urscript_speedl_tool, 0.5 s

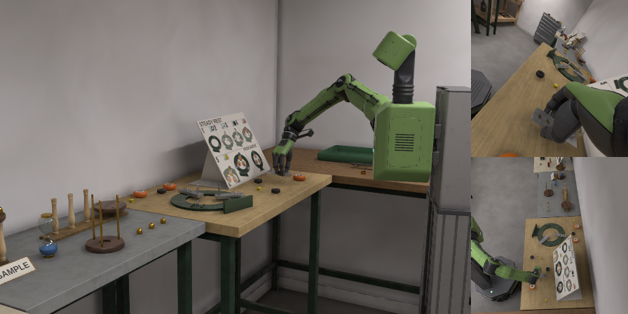R 203 489 2283, 0 100 0, -62 0 -78, 24, tips 14 25 125, 24 63 126, 6 64 125, -10 42 57. Base. Camera 537, 0 18 98, 100 -1 0

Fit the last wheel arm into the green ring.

speedl(in_tool([0.002, 0.000, -0.097, 0.00, 0.00, 0.00]), a=5)
rq_move(231)
set_thumb([0.003, -0.001, 0.000])
set_index([0.000, 0.000, 0.000])
set_middle([0.000, 0.000, 0.000])
set_ring([0.000, 0.003, -0.003])
set_base([0.000, 0.000, 0.000])
